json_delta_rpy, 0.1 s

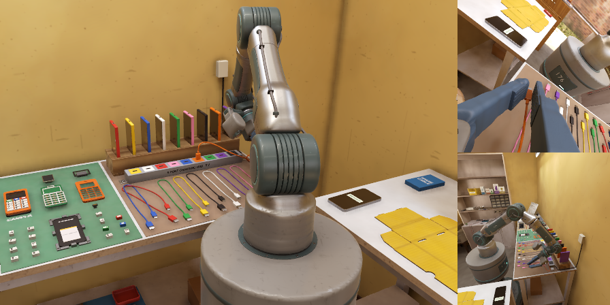R 454 -68 81, -77 -30 -56, -53 80 29, 11. Base. Camera -764 212 622, 91 -11 -39, -11 -99 3

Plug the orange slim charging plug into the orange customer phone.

{"arm": {"position": {"x": 9.7, "y": 4.5, "z": 8.9}, "rotation": {"roll": 3.9, "pitch": -1.7, "yaw": 1.5}, "grip": 0.09}}
